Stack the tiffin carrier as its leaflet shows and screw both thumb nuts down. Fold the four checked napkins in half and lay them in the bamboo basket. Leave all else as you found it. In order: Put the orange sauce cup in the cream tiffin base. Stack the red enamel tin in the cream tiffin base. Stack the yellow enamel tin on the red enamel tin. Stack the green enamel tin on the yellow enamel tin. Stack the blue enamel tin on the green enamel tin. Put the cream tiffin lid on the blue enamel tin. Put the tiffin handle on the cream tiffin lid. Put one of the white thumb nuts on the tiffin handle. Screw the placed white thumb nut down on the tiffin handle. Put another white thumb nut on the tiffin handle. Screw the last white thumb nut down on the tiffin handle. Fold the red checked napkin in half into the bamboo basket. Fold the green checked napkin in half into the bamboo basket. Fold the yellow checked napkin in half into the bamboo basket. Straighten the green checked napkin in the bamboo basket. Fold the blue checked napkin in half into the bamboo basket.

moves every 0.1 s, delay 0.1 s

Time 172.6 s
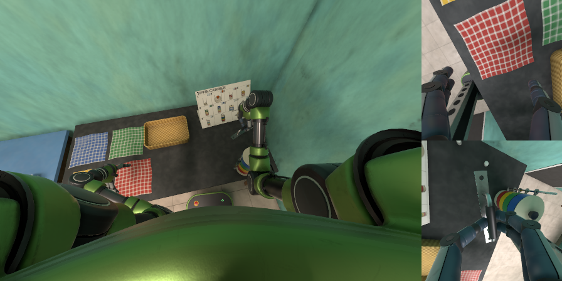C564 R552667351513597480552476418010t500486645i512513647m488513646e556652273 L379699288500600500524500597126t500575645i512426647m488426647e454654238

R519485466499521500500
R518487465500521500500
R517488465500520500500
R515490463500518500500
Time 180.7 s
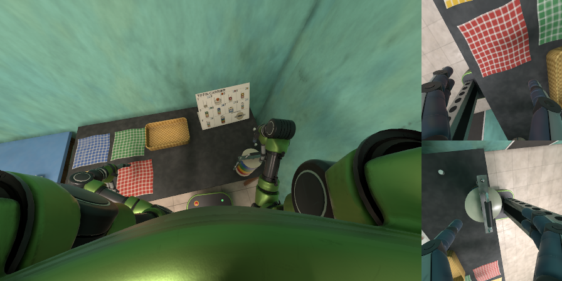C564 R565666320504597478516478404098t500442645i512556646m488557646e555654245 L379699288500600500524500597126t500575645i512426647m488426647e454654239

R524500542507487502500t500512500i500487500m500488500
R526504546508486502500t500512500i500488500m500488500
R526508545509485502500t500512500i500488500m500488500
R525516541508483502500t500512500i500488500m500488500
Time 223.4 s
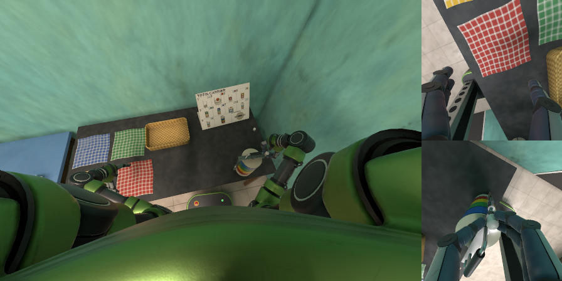C564 R581684320499600494567497426015t500481645i512512646m488514647e549653242 L379699288500600500524500597126t500575645i512426647m488426647e453654239

Rt500510496i500492497m500494497
Rt500506498i500494498m500496498
Ri500494498m500495498
hold
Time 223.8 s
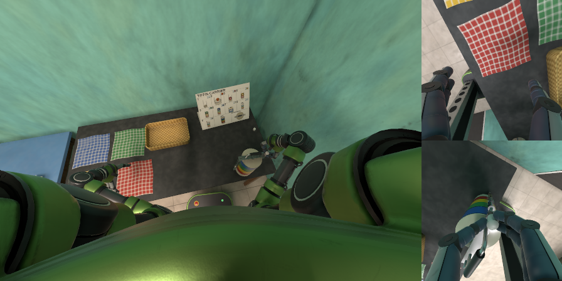C564 R581684320499600494567496426010t500485644i512511646m488513646e549653242 L379699288500600500524500597126t500575645i512426647m488426647e453654238

Rt500506498
Ri500493498
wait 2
R499500499500504500500t500507498m500494498
R499500499500513499500i500493497
R500500499500522499500
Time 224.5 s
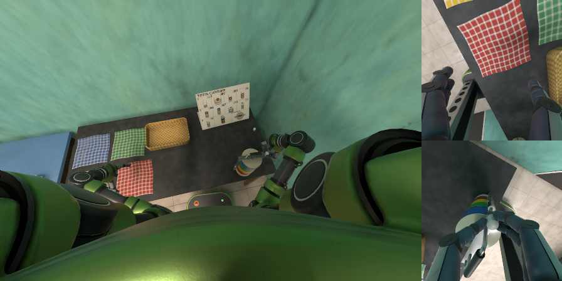C564 R581684320499600494565496424010t500485644i512511646m488513646e548653241 L379699288500600500524500597126t500575645i512426647m488426647e453654238

R500500499500528499500
R500499499500530499500
R499499499500531498500
R499500499500526498500
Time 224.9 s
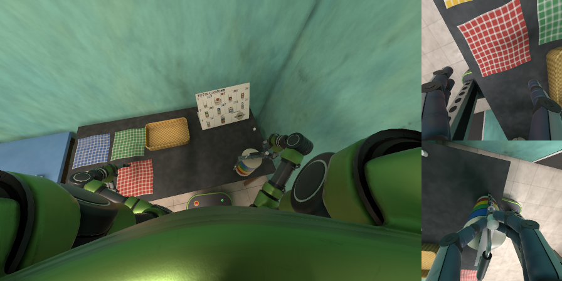C564 R581684320498600494540495408009t500485644i512510646m488513646e546652236 L379699288500600500524500597126t500575645i512426647m488426647e453654238

R500500499500518499500
hold
hold
hold
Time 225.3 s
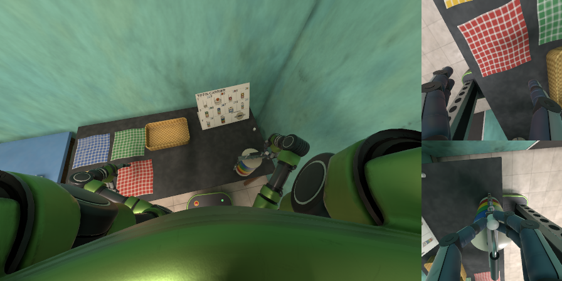C564 R581684321498600494521495402009t500485644i512510646m488513646e546652234 L379699288500600500524500597126t500575645i512426647m488426647e453654239

hold
Rt500505498i500494498m500496499
Rt500502499i500498499m500498499
Rt500499500i500501500m500501500
Rt500498500i500502500m500502500
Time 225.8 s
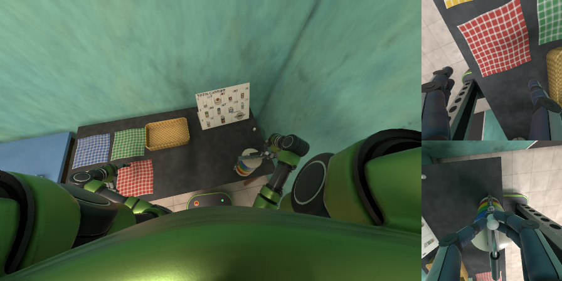C564 R581684320498600494520495402011t500485644i512511646m488513646e546652234 L379699288500600500524500597126t500575645i512426647m488426647e453654239

hold
hold
hold
R500499499500496500500t500501500
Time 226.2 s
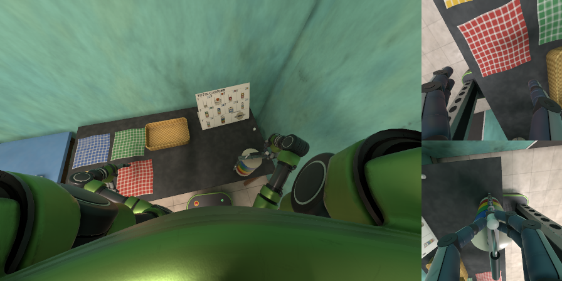C564 R581684320498600494520495402014t500483644i512513647m488515646e546652234 L379699288500600500524500597126t500575645i512426647m488426647e453654238

R500499499500486501500
R500500500500478501500
R500500500500472502500t500502500
R501500500500470502500
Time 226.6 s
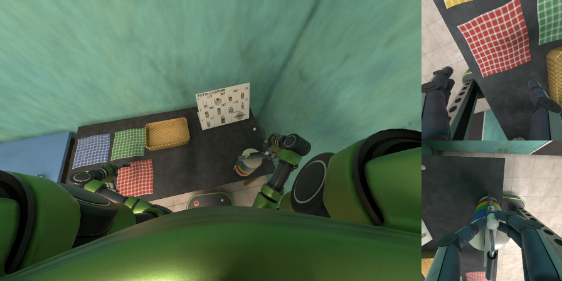C564 R581684321499600494539495408013t500484645i512514647m488515646e547653237 L379699288500600500524500597126t500575645i512426647m488426647e453654239

R501500499501469502500i500499499
R501499499501474502500
R500499499500483501500i500498499
R501499500500492501500
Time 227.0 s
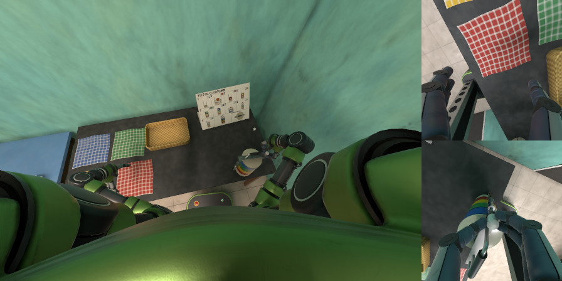C564 R581684320499600494565496424013t500484645i512513646m488515646e549653241 L379699288500600500524500597126t500575645i512426647m488426647e453654238

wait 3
R500500499t500502499
hold
Ri500498500
Rt500501499
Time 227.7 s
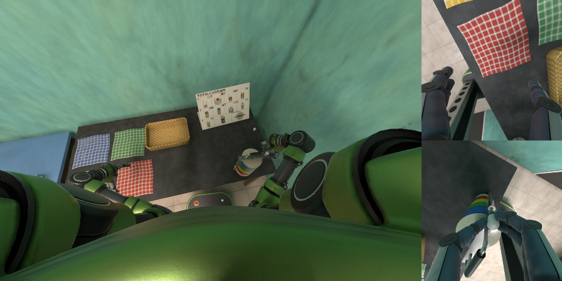C564 R581684321498600494567496426012t500485644i512513646m488515646e549654242 L379699288500600500524500597126t500575645i512426647m488426647e453654238

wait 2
Rt500501500
Rt500504499i500496498m500496499
Rt500507498i500493498m500493498
Rm500494498
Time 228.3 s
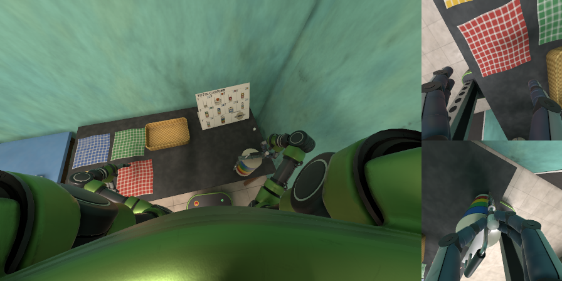C564 R581684321498600494567496425011t500486644i512512646m488514646e549654242 L379699288500600500524500597126t500575645i512426647m488426647e453654238

hold
Rt500507498m500494498
Ri500493497
hold
hold
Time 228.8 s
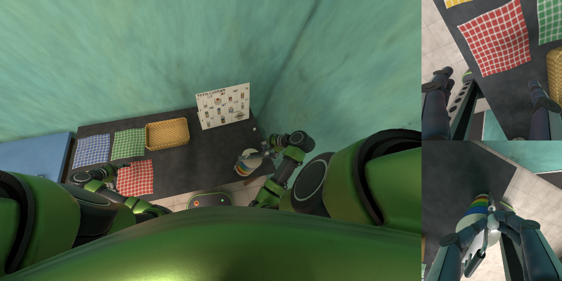C564 R581684321498600494567496425010t500486644i512511646m488513646e549654242 L379699288500600500524500597126t500575645i512426647m488426647e453654238

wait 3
R500499499500504500500
R500499499500513499500
R500500499500522499500
R500500499500528498500
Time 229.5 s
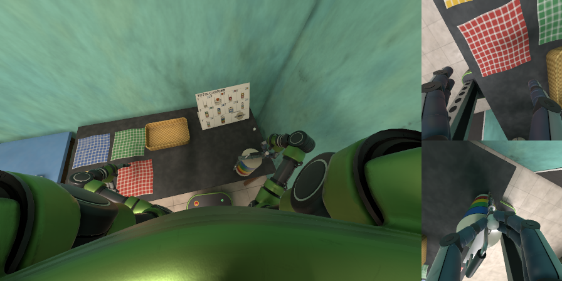C564 R581684321498600494561496421009t500486644i512511646m488513646e548653240 L379699288500600500524500597126t500575645i512426647m488426647e453654238

R500499499500530498500
R500499499500530498500
R500499499500526499500
R500500499500517499500
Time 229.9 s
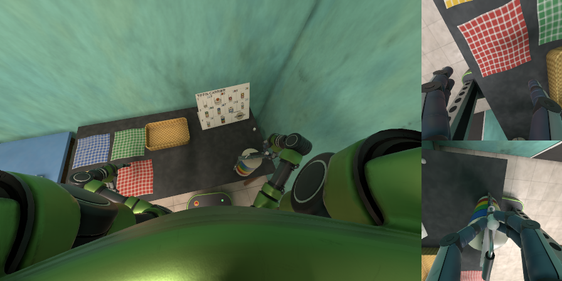C564 R581684321498600494531495405009t500486644i512511646m488513646e546652236 L379699288500600500524500597126t500575645i512426647m488426647e453654238

hold
hold
hold
hold
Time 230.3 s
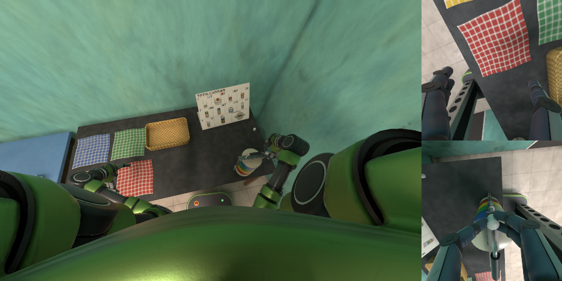C564 R581684321498600494521494402009t500486644i512511646m488513646e546652234 L379699288500600500524500597126t500575645i512426647m488426647e453654238

Rt500506498i500495498m500496499
Rt500502499i500498499m500498499
Rt500499500i500501500m500501500
Rt500498500i500502500m500502500
Ri500501500
hold
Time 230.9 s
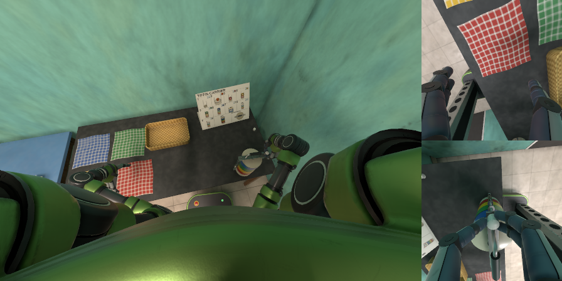C564 R581684321498600494521494402014t500484644i512513646m488515646e546652234 L379699288500600500524500597126t500575645i512426647m488426647e453654238

hold
R500499499500499500500
R500499499500491501500
R500500499500482501500
R501500499500474501500
R501500500500471502500m500499500
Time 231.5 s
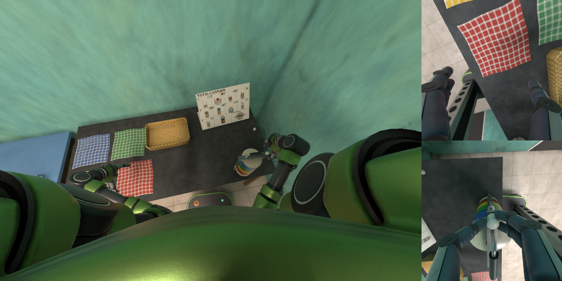C564 R581684321498600494532494405014t500484644i512514646m488515646e547652237 L379699288500600500524500597126t500575645i512426647m488426647e453654239

R500500500500470502500i500499499
R501499500501471502500
R500499499501478502500
hold
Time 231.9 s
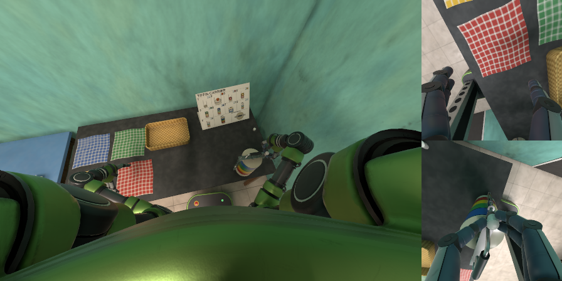C564 R581684321499600494561495421014t500484644i512514646m488515646e549653241 L379699288500600500524500597126t500575645i512426647m488426647e453654238

hold
hold
R501500499i500499500
hold
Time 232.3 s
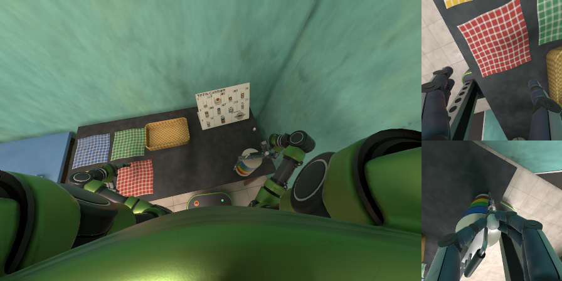C564 R581684321498600494567497426014t500484644i512513646m488515646e549654242 L379699288500600500524500597126t500575645i512426647m488426647e453654238

hold
Rm500499499
Ri500500501
Ri500500501
Ri500501500
Ri500500499
Rt500498501i500495500m500502501
Ri500496500
Rt500498501m500502501
Rt500502499i500499499m500499500
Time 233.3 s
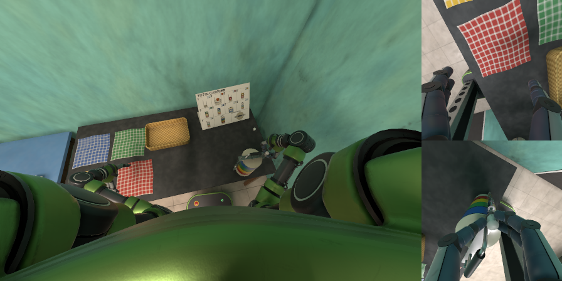C564 R582684321498600494567496426015t500482645i512511647m488516646e549654242 L379699288500600500524500597126t500575645i512426647m488426647e453654238

Rt500506498i500497498m500495499
Rt500509496i500495497m500493497
Rt500505499i500497499m500496499
Ri500497499
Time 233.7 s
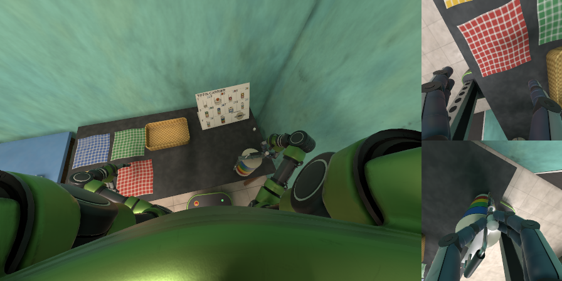C564 R582684321498600494567496426011t500485644i512511646m488514646e549654242 L379699288500600500524500597126t500575645i512426647m488426647e453654238

R500499499t500504499
Ri500496499m500496499
Rt500505499
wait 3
R500500499500501500500
R500500499500508499500t500506498i500495499m500495499
R500500499500518499500
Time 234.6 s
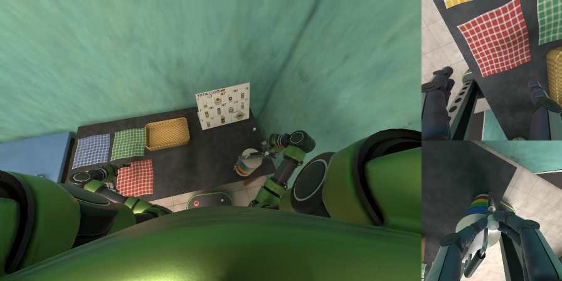C564 R581684321498600494565496424010t500486645i512511646m488514646e549653242 L379699288500600500524500597126t500575645i512426647m488426647e453654238

R500499499500525498500
R500500498500529498500i500494498m500494498
R500500498500530498500t500507497i500493497
R500500498500530498500t500508497m500493497
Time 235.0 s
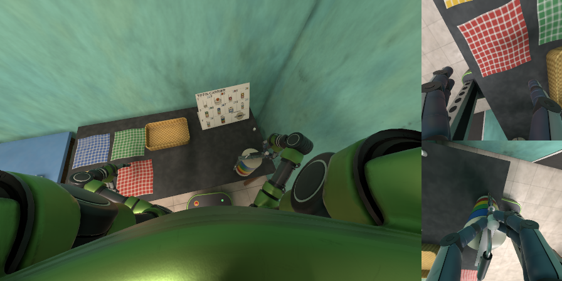C564 R581684321499600494540495408009t500486645i512510647m488514646e547653237 L379699288500600500524500597126t500575645i512426647m488426647e453654238

R500499499500522499500i500493497
hold
hold
hold
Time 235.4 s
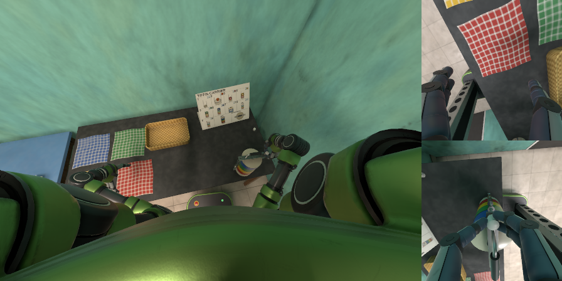C564 R581684321498600494522494403009t500486645i512510646m488513646e546652235 L379699288500600500524500597126t500575645i512426647m488426647e453654238

hold
hold
Rt500504499i500496499m500496499
Rt500501500i500499500m500499500
Rt500499500i500501500m500501500
R500500499t500497500i500503500m500503500
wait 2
Rt500501500m500500499
